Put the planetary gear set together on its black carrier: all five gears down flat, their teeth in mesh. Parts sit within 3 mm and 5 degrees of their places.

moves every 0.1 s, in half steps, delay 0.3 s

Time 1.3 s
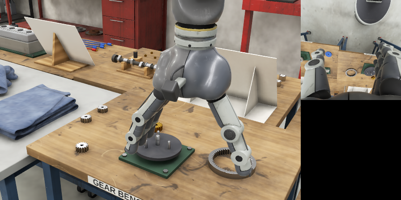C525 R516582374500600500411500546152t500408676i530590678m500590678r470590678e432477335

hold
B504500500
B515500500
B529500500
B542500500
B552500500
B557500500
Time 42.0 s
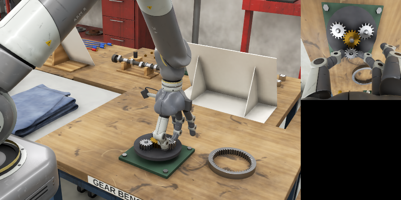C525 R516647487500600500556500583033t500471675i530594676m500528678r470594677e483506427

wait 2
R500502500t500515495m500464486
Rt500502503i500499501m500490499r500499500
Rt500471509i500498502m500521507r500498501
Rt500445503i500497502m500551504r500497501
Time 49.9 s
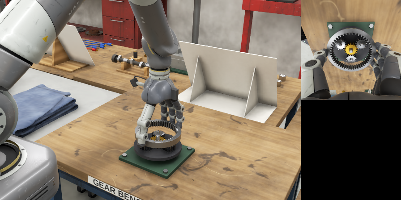C525 R506640493500600500560500580139t500418678i530576679m500581678r470576679e478502429

hold
hold
R500500500
R499508497
R499508497t500529503m500479503
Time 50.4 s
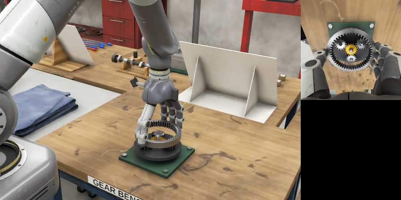C525 R506641493500600500560500580139t500418678i530576679m500581678r470576679e478502429

R500504500
R500502500
R500502500
R498504499
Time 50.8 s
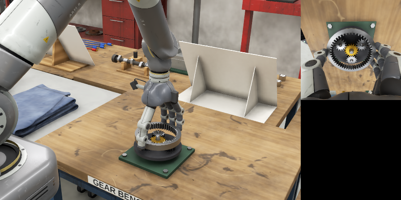C525 R506642493500600500560500580139t500418678i530576679m500581678r470576679e478503429

R498506499
R499512497
R500514500
R500512500
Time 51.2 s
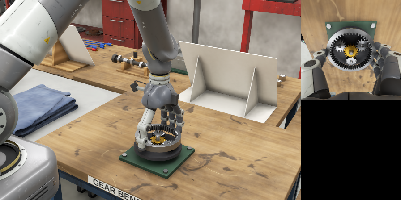C525 R506645493500600500560500580139t500418677i530576679m500581678r470575679e479504430

R500506500
hold
hold
R501500498t500515503i500494501m500489502r500493501
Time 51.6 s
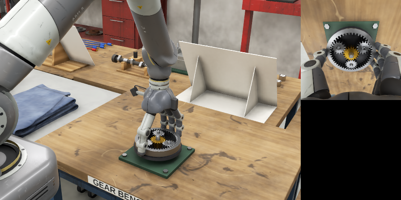C525 R506649493500600500560500580139t500418677i530576679m500581678r470575679e480506432

Rt500500501i500500501m500499500r500500501
R501498498t500499500i500502500m500502500r500502500
R501496498t500498500i500503500m500503500r500503500
R499488497t500497500i500503500m500503500r500503500
R498478499t500497501i500509500m500506501r500509500
R500464500t500494501i500508500
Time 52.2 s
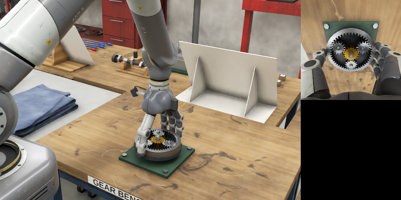C525 R506649493500600500560500580144t500416677i530578679m500583678r470577679e480507432

R500448500t500494499i500508499m500504500r500509499
R498430499i500504499m500501500
R495418496i500503499
R493416489e474458461
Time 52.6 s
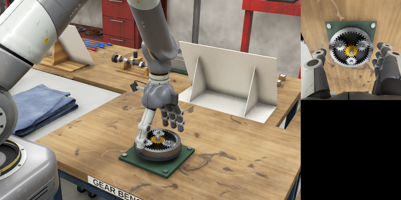C525 R507642493500600500560500580152t500410677i530587679m500590678r470586679e478504430

R489420483e473458458
R487432478
R485448477
R488464485
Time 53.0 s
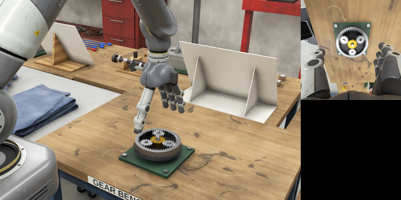C525 R506627492500600501560499580152t500408676i530590678m500591678r470590678e473495423

R493478489
R498490495
hold
hold
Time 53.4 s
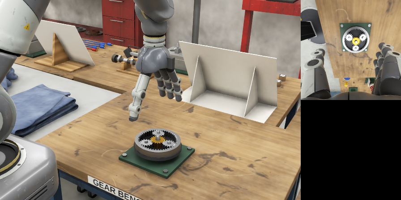C525 R502614487500600501560499580152t500408676i530590678m500591678r470590678e466488416

R500500500
hold
hold
hold
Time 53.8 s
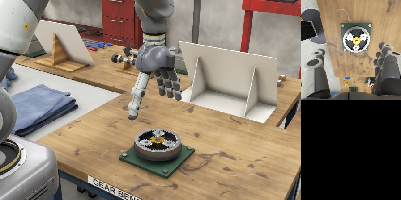C525 R502614487500600500560500580152t500408676i530590678m500591678r470590678e466487415

hold
hold
hold
hold
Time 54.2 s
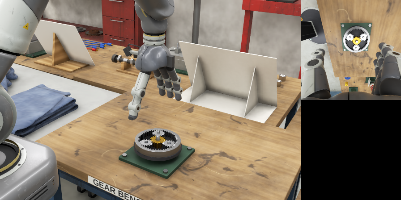C525 R502613487500600500560500580152t500408676i530590678m500591678r470590678e466487415

hold
hold
hold
hold
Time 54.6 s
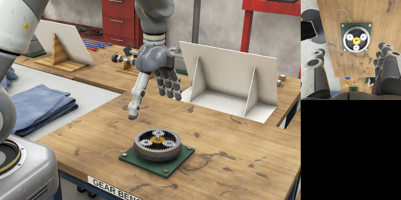C525 R502613487500600500560500580152t500408676i530590678m500591678r470590678e466487415

done
